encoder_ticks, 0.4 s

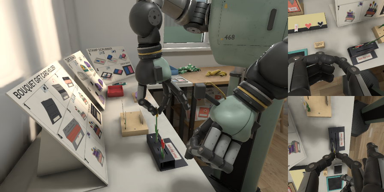R joints 114 21 -115 103 -68 26 17, 485 -78 158, -13 5 -99, -89 44 14, 0, tips 0 -10 144, 23 85 142, 0 4 146, -23 80 144. L joints 112 40 -128 124 -30 -18 -153, 526 67 118, 40 -43 -81, -73 -69 0, 0, tips 0 0 145, 23 -11 108, 0 -12 108, -23 -11 108. Torso joints 668. Base. Camera 788 216 355, -61 -71 -35, -75 66 -1
3347,2293,738,3219,1278,2345,2239,0,0,-10,144,23,85,142,0,4,146,-23,80,144,3320,2503,588,3462,1707,1848,313,0,0,0,145,23,-11,108,0,-12,108,-23,-11,108,668,0,0,2048

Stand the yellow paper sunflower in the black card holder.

3328,2262,739,3186,1285,2338,2241,0,0,-1,141,23,85,143,0,-9,139,-23,78,145,3320,2504,588,3463,1708,1848,312,0,0,0,145,23,-11,109,0,-11,108,-23,-11,109,668,0,0,2048
